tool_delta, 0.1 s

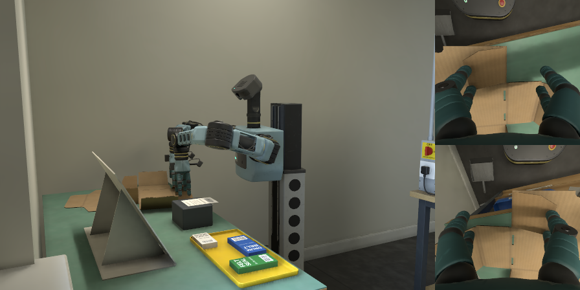R -204 410 1860, -2 100 9, 22 9 -97, 112, tips 19 -66 131, 19 66 131, -19 69 130, -19 -66 131. L -152 411 1631, 3 100 -9, 22 -9 -97, 104, tips 19 58 131, 19 -62 130, -19 -62 130, -19 58 131. Base. Camera 456, 0 13 99, 100 1 0

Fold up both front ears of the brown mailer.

R501528505499500500500t500500500i500500500m500498501r500500500 L500471505501500500497t500500500i500504501m500501500r500500500 B500500500
